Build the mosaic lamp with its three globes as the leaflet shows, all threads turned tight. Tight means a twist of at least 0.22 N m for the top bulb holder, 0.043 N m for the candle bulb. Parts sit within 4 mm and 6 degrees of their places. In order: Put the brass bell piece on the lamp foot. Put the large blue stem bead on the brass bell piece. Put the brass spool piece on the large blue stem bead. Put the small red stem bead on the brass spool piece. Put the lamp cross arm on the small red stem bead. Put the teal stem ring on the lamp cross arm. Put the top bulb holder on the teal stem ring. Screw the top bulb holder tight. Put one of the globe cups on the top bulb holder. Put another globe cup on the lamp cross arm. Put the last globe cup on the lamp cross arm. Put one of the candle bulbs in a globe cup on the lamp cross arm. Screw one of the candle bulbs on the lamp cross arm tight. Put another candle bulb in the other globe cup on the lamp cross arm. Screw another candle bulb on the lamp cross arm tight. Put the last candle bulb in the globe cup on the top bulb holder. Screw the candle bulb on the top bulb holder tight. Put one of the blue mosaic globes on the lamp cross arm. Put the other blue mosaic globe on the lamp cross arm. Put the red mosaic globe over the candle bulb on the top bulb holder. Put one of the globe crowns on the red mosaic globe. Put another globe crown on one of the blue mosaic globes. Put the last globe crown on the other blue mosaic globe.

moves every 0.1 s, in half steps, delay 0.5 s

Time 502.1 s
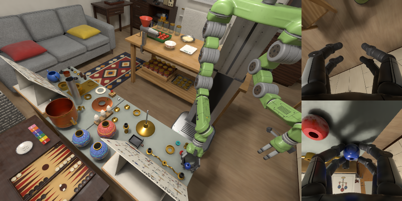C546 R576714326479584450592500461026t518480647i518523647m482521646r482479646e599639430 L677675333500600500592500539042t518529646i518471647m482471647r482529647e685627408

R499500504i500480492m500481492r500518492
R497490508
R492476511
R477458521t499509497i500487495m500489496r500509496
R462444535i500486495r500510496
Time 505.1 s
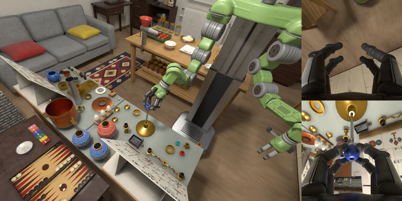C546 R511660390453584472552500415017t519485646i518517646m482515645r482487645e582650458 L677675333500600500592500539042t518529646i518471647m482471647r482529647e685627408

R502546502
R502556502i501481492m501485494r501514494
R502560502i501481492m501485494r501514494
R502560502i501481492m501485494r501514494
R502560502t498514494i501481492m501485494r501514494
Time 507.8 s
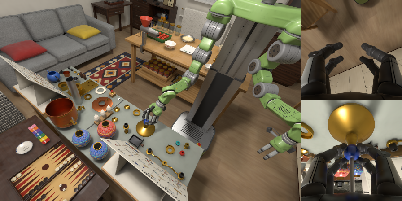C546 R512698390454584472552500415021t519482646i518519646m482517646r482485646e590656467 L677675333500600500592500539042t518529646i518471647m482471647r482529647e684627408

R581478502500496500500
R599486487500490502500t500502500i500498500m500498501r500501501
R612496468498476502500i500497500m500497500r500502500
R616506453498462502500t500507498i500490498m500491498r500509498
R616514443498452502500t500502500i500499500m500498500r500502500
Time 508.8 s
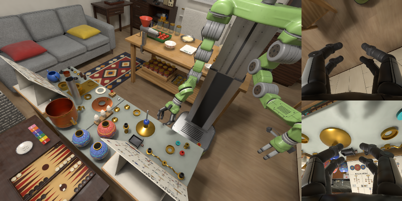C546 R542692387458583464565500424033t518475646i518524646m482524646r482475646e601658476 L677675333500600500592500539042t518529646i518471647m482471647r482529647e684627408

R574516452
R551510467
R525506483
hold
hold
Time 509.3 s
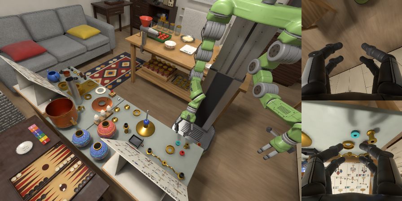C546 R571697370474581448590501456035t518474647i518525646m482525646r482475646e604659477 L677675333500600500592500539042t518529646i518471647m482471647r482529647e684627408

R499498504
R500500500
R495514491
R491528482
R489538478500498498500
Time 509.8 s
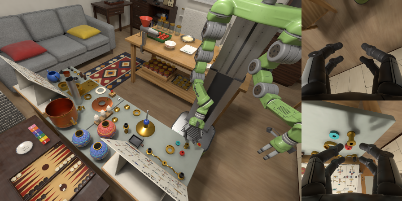C546 R582700362477581446592500461035t518474647i518525646m482525646r482475646e605658472 L677675333500600500592500539042t518529646i518471647m482471647r482529647e684627408

R487538476
R489534480
R494524487t500503500i500498500m500498500r500502500
R497512493t500508500i500492500m500492500r500508500
R498504500t500512500i500489500m500488500r500511500
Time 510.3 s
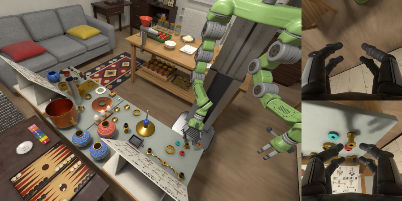C546 R581703360477581446592500461035t518474647i518525646m482525646r482475646e604658471 L677675333500600500592500539042t518529646i518471647m482471647r482529647e684627408

Rt500512500i500489500m500488500r500511500
Rt500502499i500498499m500497499r500502499
Rt500503498i500494498m500495498r500505498
R500500500t500507496i500488495m500491495r500509495
Rt500509496i500487495m500489495r500512495
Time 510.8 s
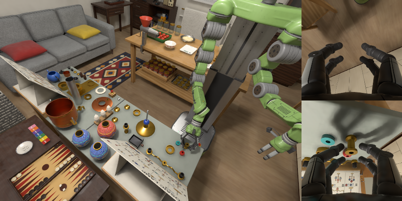C546 R579711355478581446592499462025t518480647i518521646m482521647r482479646e603657466 L677675333500600500592500539042t518529646i518471647m482471647r482529647e685627408

R500498502t500510496i500487495m500491496r500510496
Rr500506499
Rt500509497m500495499
R500496502
R499488504
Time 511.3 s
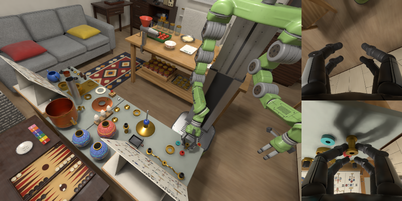C546 R579711355478581446592499462013t518486646i518515646m482511644r482489644e603657466 L677675333500600500592500539042t518529646i518471647m482471647r482529647e685627408

R497480506
R486470512
R475462520
R459444532500506500500
R445430540500512500500
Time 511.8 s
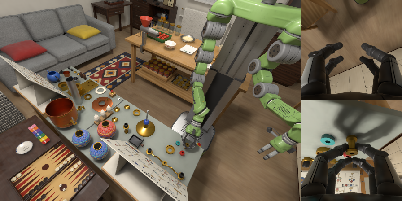C546 R579710355478581446592499462012t518486646i518514646m482507643r482494643e603657466 L677675333500600500592500539042t518529646i518471647m482471647r482529647e685627408

R435418545500518500500
R428414546500522502500
R422412545502528502500
R419414542502532500500
R415414538500534500500
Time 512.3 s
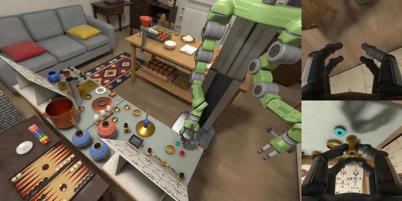C546 R573700360477581446591499460012t518486646i518514646m482507643r482494643e603657469 L677675333500600500592500539042t518529646i518471647m482471647r482529647e685627408

R412416535500534500500
R406420532502534500500
R402426532502532500500
R396434533502530502500
R396446535502528502500
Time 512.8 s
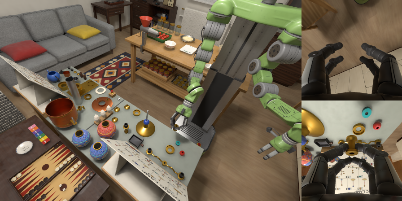C546 R551677372464581453578499438012t518486646i518514646m482507643r482494643e599656468 L677675333500600500592500539042t518529646i518471647m482471647r482529647e685627408

R401460542500524500500
R410476545500518500500
R431490540
R455496530500504502500
R479500519
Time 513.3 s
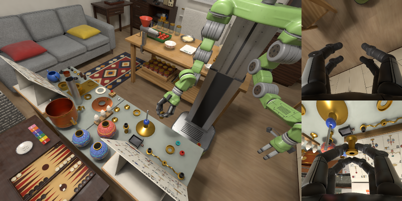C546 R528660380454581464561500421012t518486646i518514646m482507643r482494643e591652459 L677675333500600500592500539042t518529646i518471647m482471647r482529647e685627408

R495500507
Re493508491
hold
hold
hold
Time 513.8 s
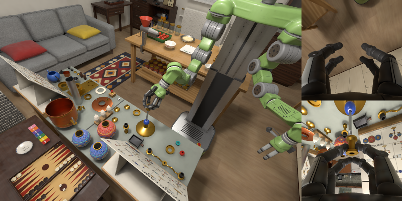C546 R509656389450581469552499415012t518486646i518514646m482507643r482494643e582648457 L677675333500600500592500539042t518529646i518471647m482471647r482529647e685627408

R502510502502500502500
R502522500
R504530501500500502500
R502532502
R502542502
R500550502
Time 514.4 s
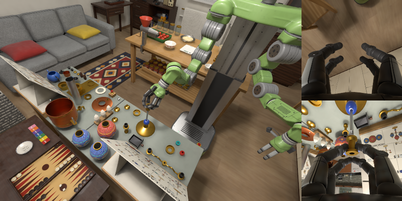C546 R509657389450581469552500415012t518486646i518514646m482507643r482494643e582648457 L677675333500600500592500539042t518529646i518471647m482471647r482529647e685627408

R502554502
R502556502
R502558502
R502554502
R502544502
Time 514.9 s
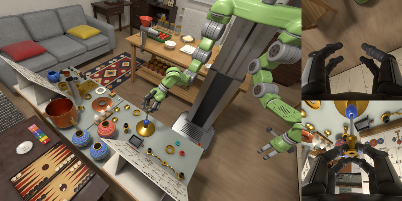C546 R509665389449580470552501414012t518486646i518514646m482507643r482494643e585651460 L677675333500600500592500539042t518529646i518471647m482471647r482529647e685627408

R502532502
R502524502
R502520502
hold
R500502502
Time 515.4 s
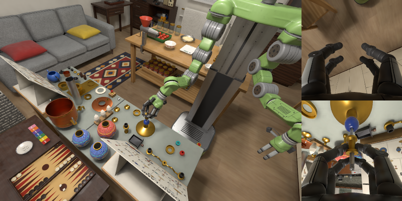C546 R509680389449580470552501414012t518486646i518514646m482507643r482494643e588654464 L677675333500600500592500539042t518529646i518471647m482471647r482529647e685627408

hold
hold
hold
Rt500504499i500493498m500497499r500502499
R502498502t500499500i500499500m500499500r500501500
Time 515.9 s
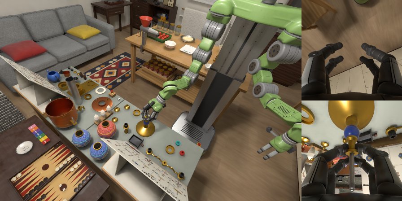C546 R509686389449580469552501414012t518486646i518514646m482507643r482494643e589654466 L677675333500600500592500539042t518529646i518471647m482471647r482529647e685627408

Ri500501500m500501500r500499500
Ri500500499m500500499
R503494505i500501500m500501500
R505490505t500499500i500501500m500501500r500499500
R507486505t500493500i500508500m500510501r500489501
R509488507t500492500i500509500m500513502r500486502
R513488510m500512502r500487502
R520490513i500502501m500508502r500492502
R540492518t500499500
R560492521m500503501r500498501
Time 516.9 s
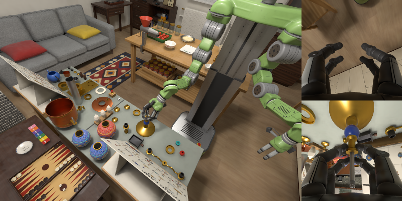C546 R510685389449580469552501415016t518484646i518517646m482509644r482492644e589655466 L677675333500600500592500539042t518529646i518471647m482471647r482529647e685627408

R577492510503496496500
R586494493503490494500r500499500
R592500469505482491500
R595504448508476487500
R592510427513470484500
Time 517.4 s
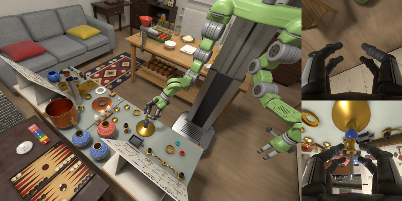C546 R516683392449580469552501415031t518477646i518524647m482522646r482477646e593656469 L677675333500600500592500539042t518529646i518471647m482471647r482529647e685627408

R587514416515466482500
R584518412517462482500
R582524411517462482500
R578536411517462484500
R574546414516464486500
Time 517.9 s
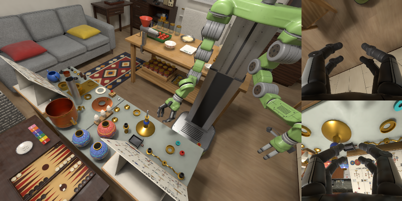C546 R540683385459585467563501423031t518476646i518524647m482524647r482476647e598656471 L677675333500600500592500539042t518529646i518471647m482471647r482529647e685627408

R564552423514470488500
R554554435511476492500
R539546453507484495500
R527534470503490496500
R512516486
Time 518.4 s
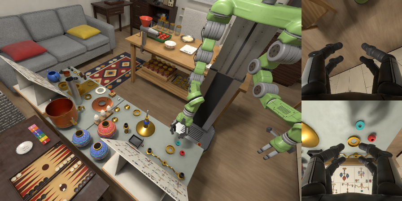C546 R563692360483595473586501449031t518476646i518524647m482524647r482476647e595649450 L677675333500600500592500539042t518529646i518471647m482471647r482529647e684627408

hold
hold
hold
R498518498
R497536493
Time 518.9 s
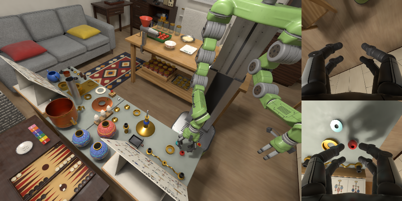C546 R573703349490597478592500461031t518476646i518524647m482524647r482476647e596644438 L677675333500600500592500539042t518529646i518471647m482471647r482529647e685627408

R495546493502500500500
R495546491500498500500
R495542493
R497530495t500502501i500497500m500497500r500503500
R498516500t500507501i500491500m500491500r500509500
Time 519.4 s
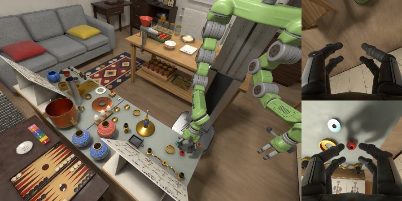C546 R573705348491597477592500461031t518476646i518524647m482524647r482476647e596643438 L677675333500600500592500539042t518529646i518471647m482471647r482529647e685627408

Rt500511500i500488500m500488500r500512500
R499502504t500503499i500496499m500496499r500504499
Rt500509497i500488496m500488496r500512496
Rt500513495i500481492m500482492r500518492
Rt500514495i500481492m500481492r500519492
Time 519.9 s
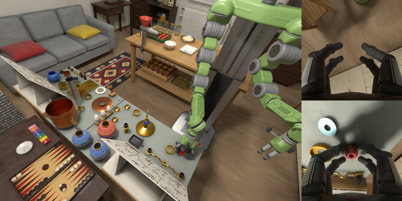C546 R572716346491597478592500462029t518478647i518522647m482522647r482478647e594641434 L677675333500600500592500539042t518529646i518471647m482471647r482529647e685627408

Rt500510496i500487494m500486494r500514494
Rt500511496i500485494m500485494r500515494
Rt500509497i500487495m500487495r500513495
Rt500507497i500490496m500490496r500510496
R500498502t500509496i500487494m500487494r500513494
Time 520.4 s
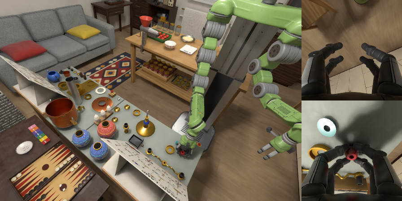C546 R572716346491597478592500462006t519488645i518510645m482511645r482489645e594641434 L677675333500600500592500539042t518529646i518471647m482471647r482529647e685627408

R499490504t500511495i500485493m500485493r500515493
R497480506t499509496i500487494m500487494r500513494
R488470510t499507497i500489496m500490496r500510496
R477462517
R461446529500502500500t500508496i500488495m500489495r500511495
R446432538500504500500t500509496i500486493m500487494r500513494
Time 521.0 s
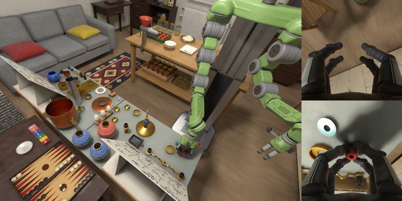C546 R572716346491597478592500462006t519488646i518511645m482510645r482489645e594641434 L677675333500600500592500539042t518529646i518471647m482471647r482529647e685627408

R437422545500512500500t500511495i500484492m500485493r500515493
R432416548502520500500i500483492m500484493r500516493
R429412552502526498500i500484493
R428412552502530498500t499511495
R427416554502534500500
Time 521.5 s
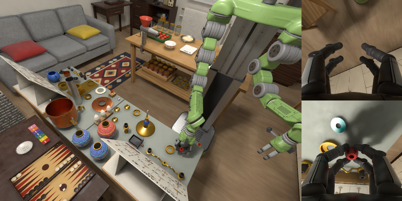C546 R567708349490597477592500461006t519488646i518511646m482511645r482489645e593643438 L677675333500600500592500539042t518529646i518471647m482471647r482529647e685627408

R425418555502536500500
R425420557502538500500
R420424559502536500500
R418432562502534500500
R415440566502530500500
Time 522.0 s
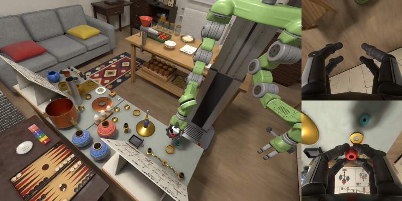C546 R550686361487597479584499446006t519488645i518510645m482510645r482490645e588644443 L677675333500600500592500539042t518529646i518471647m482471647r482529647e685627408

R418456564502524500500
R424474561502518500500
R442490550t499509496i501487494m501488495r501512495
R460500535500504502500t499507497i501490495m501491496r501509496
R481502519m501491496
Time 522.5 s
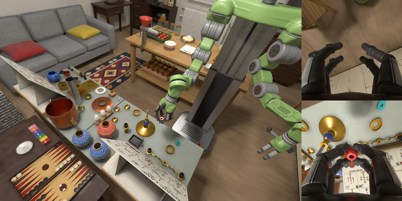C546 R527665378481597485561499421006t519488645i518510645m482510645r482490645e577638445 L677675333500600500592500539042t518529646i518471647m482471647r482529647e685627408

Ri501489495m501490496r501510496
Rm501490496r501510496
hold
hold
R500498502
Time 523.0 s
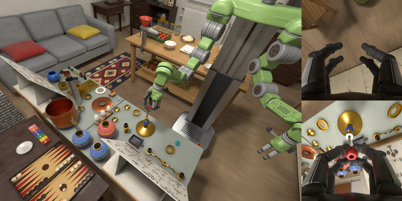C546 R512661389480597487552500415006t519488646i518510645m482510645r482490645e571637448 L677675333500600500592500539042t518529646i518471647m482471647r482529647e685627408

R500504502
R502516502
R502528502
R502534500
R502542502
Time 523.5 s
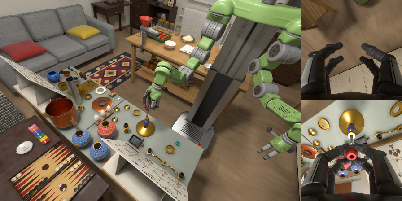C546 R512661390479597487552500415006t518488646i518511645m482511645r482489645e571637448 L677675333500600500592500539042t518529646i518471647m482471647r482529647e685627408

R502552502500500500500
R502554502t500509496i501487495m501488495r501512495
R504546503t500510496i501485494m501486494r501514494
R503536505t500512495i501484493m501484493r501515493
R503528505i501484492m501484493r501515493
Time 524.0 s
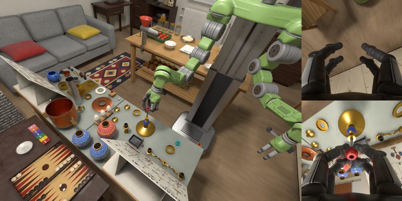C546 R512668390479597487552500414006t518488646i518511645m482511645r482489645e572639449 L677675333500600500592500539042t518529646i518471647m482471647r482529647e685627408

R503520505i501484492m501484493r501515493
Rt499511495i501484492m501485493r501515493
hold
hold
Rt500506498i500492497m500492497r500508497
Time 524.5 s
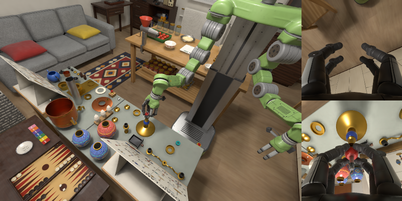C546 R511679390479597488552500415005t519489645i518510645m482510645r482490645e574643451 L677675333500600500592500539042t518529646i518471647m482471647r482529647e685627408

R505500505t501500500i500499500m500499500r500501500
Rt500499500i500501500m500501500r500499500
Rt500498500i500501500m500501500r500499500
R505496505i500502499m500502499r500498499
R505490505t500497500i500502500r500498500
R505484505t500492500i500509500m500509500r500491500
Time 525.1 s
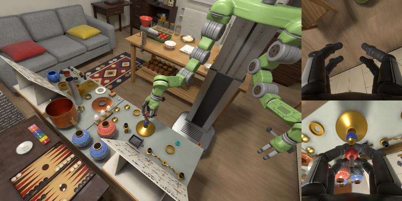C546 R511681390479597487552500415007t519488646i518511645m482511646r482489645e575644452 L677675333500600500592500539042t518529646i518471647m482471647r482529647e685627408

R507480505i500509501m500510500r500490500
R516480513502494500500t499494501r500492501
R530482519504488499500m500503501r500497501
R550486520506480499500i500502501
R567490510506470501500
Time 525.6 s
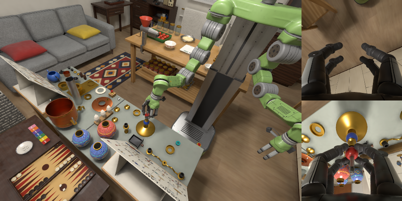C546 R512680390479597487552500415013t519485646i518514645m482515646r482485646e575644452 L677675333500600500592500539042t518529646i518471647m482471647r482529647e685627408

R582504492510458501500e537518508
R591518471512446502500t500503500i500497500m500497500r500503500e535514499
R597532450516432504500t500505500i500495500m500495500r500505500e534508489
R597540434517420507500t500505500i500495500m500495500r500505500e535502481
R596544423517412511500t500502500i500498500m500498500r500502500e532500474
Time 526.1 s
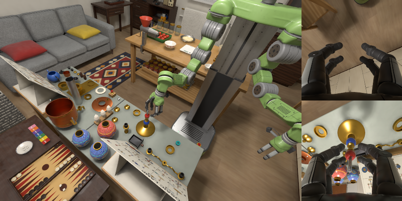C546 R520676394480597488561502421029t518477647i518522646m482523647r482477647e578645454 L677675333500600500592500539042t518529646i518471647m482471647r482529647e685627408

R595544419514408512500t500504499i500493498m500493498r500506498e532500473
R593544417510406516500t500502500i500498500m500498500r500502500
R592544415508406517500t500504498i500494498m500494498r500506498
R588542414503412519500t500500501i500501501m500501501r500500501
R584540413500418516500t500499501
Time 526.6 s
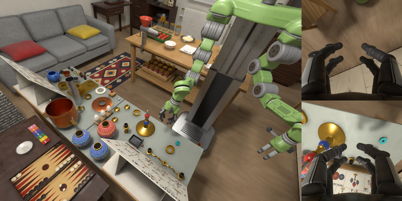C546 R544683382482598490594514469020t518482647i518519647m482518647r482481647e588648454 L677675333500600500592500539042t518529646i518471647m482471647r482529647e685627408

R579538419498430514500r500498501
R570534428496446512500
R553526445495464507500
R536516463495478503500
R517506482496488499500
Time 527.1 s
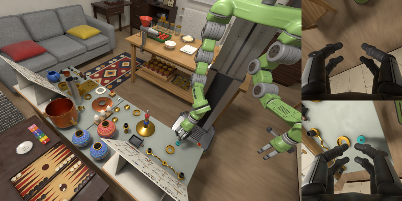C546 R568695360478596483583527548013t518485646i518514646m482514646r482486646e596647446 L677675333500600500592500539042t518529646i518471647m482471647r482529647e685627408

R505502495496496499500
R498498502
hold
hold
hold
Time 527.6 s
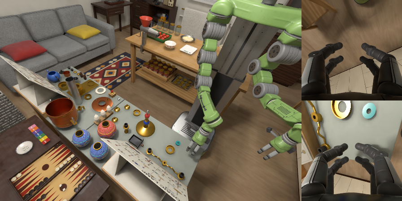C546 R583702344479594474557533575015t518484647i518516647m482516647r482484646e602643437 L677675333500600500592500539042t518529646i518471647m482471647r482529647e684627408

B503498500
B511491500
B522481501
B533471501
B541464502
B545460501
